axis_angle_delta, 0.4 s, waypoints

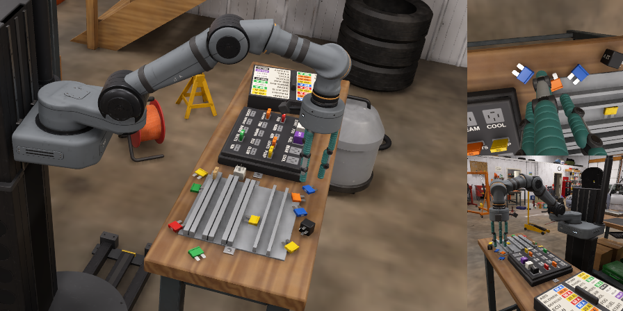R 677 -22 77, 1 -1 -100, 48 -88 2, 44. Base. Camera 499 -1274 927, -1 83 -55, 99 8 11

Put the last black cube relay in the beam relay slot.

position: 0.9 -8.4 -1.6; rotation: 0.00 0.01 1.00 41.9
